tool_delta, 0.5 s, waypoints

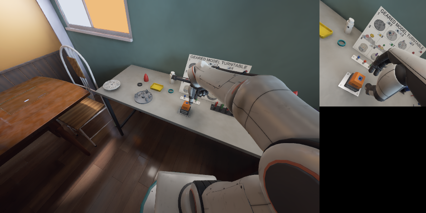R 207 503 529, 2 100 -1, 46 0 89, 38, tips 22 39 175, 33 99 177, 9 99 176, -14 57 92, -30 56 82. Camera 635, 0 73 68, 100 0 0

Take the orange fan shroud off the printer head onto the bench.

R535503506500502504518t499488502i501506501m500506501r500500503l500499503
